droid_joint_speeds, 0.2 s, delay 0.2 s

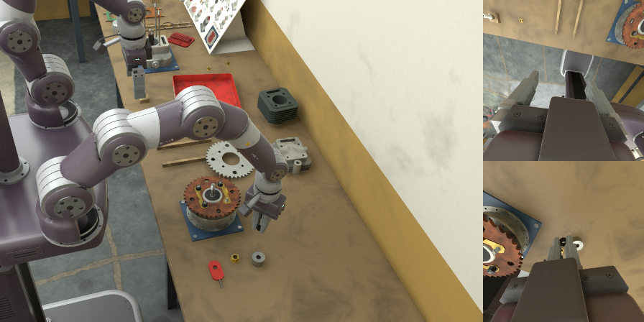R joints -2 48 19 77 0 37 -41, 523 -172 85, -1 0 -100, 67 -74 -1, 12. L joints 8 -19 21 128 0 50 -8, 279 219 307, 1 0 -100, 0 -100 0, 94. Torso joints 796. Base. Camera 87 -997 1199, 29 66 -69, 94 -32 9

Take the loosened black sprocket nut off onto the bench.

[0.01, 0.22, 0.03, -0.14, 0.04, -0.13, 0.63, 1.00, 0.00, 0.00, 0.00, 0.00, 0.00, 0.00, 0.00, 0.00, 0.000, 0.000, 0.000, 0.00]
